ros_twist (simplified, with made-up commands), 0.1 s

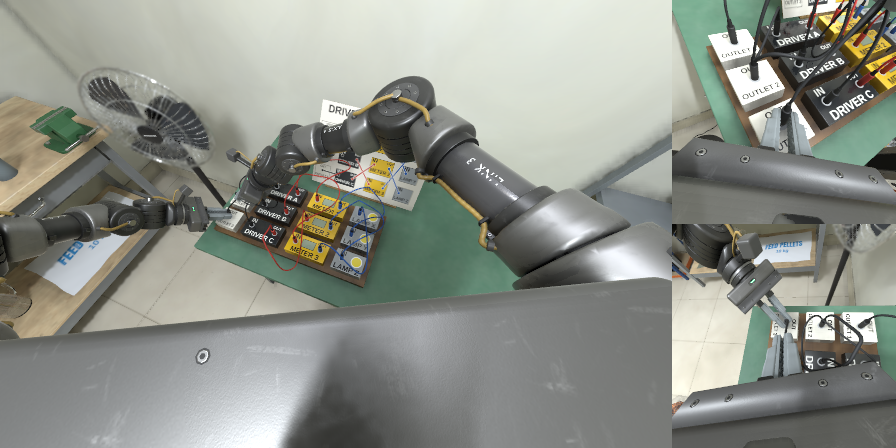R 543 246 184, 15 69 -71, 98 -21 0, 3. L 558 334 70, 33 -70 -63, -91 -41 -1, 12. Base. Camera 116 -6 733, 48 -4 -87, -9 -100 0

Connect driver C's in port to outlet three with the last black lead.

right_twist: {linear: {x: 0.014, y: 0.059, z: -0.034}, angular: {x: 0.00, y: 0.00, z: 0.00}}
right_gripper: {position: 0.000}
left_twist: {linear: {x: -0.006, y: 0.003, z: 0.003}, angular: {x: 0.00, y: 0.00, z: 0.00}}
left_gripper: {position: 0.000}
cmd_vel: {linear: {x: 0.000, y: 0.000}, angular: {z: 0.00}}
